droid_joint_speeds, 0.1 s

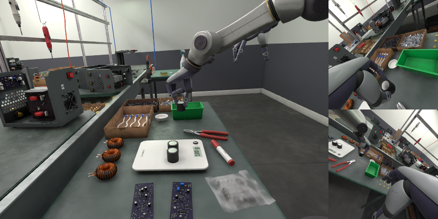R joints -33 28 109 -59 28 59, 532 0 265, 0 0 -100, 95 31 0, 106, tips 16 -12 136, 28 115 137, 5 116 138, -18 116 134. L joints 3 54 62 -27 28 7, 737 311 124, 0 0 -100, -100 5 0, 8, tips 16 -28 137, 24 -73 138, 6 -31 80, -11 -28 71. Camera 394 938 339, 53 -79 -32, -84 -54 -6

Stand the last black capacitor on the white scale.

[0.00, 0.00, 0.00, 0.00, 0.00, 0.01, 0.00, 0.000, 0.000, 0.000, 0.000, 0.000, 0.000, 0.000, 0.000, 0.000, 0.000, 0.000, 0.000, 0.32, -0.19, 0.15, 0.06, -0.06, -0.13, 1.00, 0.000, 0.000, 0.000, 0.000, 0.000, 0.000, 0.000, 0.000, 0.000, 0.000, 0.000, 0.000]
